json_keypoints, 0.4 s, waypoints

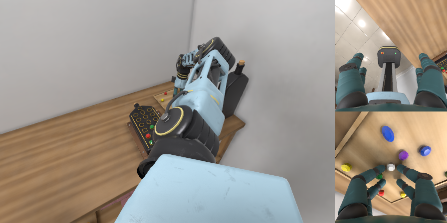R 160 -759 26, 14 1 -99, -8 100 0, 23, tips 18 -20 131, 19 20 131, -19 20 131, -19 -20 131. L 445 -37 347, 0 0 -100, 0 -100 0, 112, tips 19 66 131, 19 -66 131, -19 -66 131, -19 66 131. Base. Head -77 44. Camera 70 -83 564, 15 -70 -70, -98 -22 0
{"right": {"points": [143.0, -761.0, 144.8, 161.8, -781.1, 26.0, 158.2, -737.9, 26.0], "thumb": [18.3, -19.8, 131.1], "index": [18.6, 19.8, 131.1], "middle": [-18.6, 19.9, 131.1], "ring": [-18.6, -19.8, 131.4]}, "left": {"points": [445.5, -37.5, 467.4, 445.3, -103.2, 347.3, 445.3, 28.5, 347.5], "thumb": [18.6, 66.1, 131.0], "index": [18.6, -66.1, 131.0], "middle": [-18.6, -66.1, 131.0], "ring": [-18.6, 66.1, 131.0]}, "base": [0.0, 0.0, 0.000], "head": [-1.351, 0.775]}

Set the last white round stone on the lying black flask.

{"right": {"points": [142.8, -761.1, 142.6, 161.0, -776.8, 23.7, 158.1, -742.4, 23.8], "thumb": [18.2, -15.0, 131.1], "index": [18.6, 14.6, 131.0], "middle": [-18.6, 14.8, 131.1], "ring": [-18.6, -13.8, 131.4]}, "left": {"points": [445.6, -37.6, 467.4, 445.4, -103.1, 347.2, 445.4, 28.6, 347.6]}, "head": [-1.349, 0.776]}
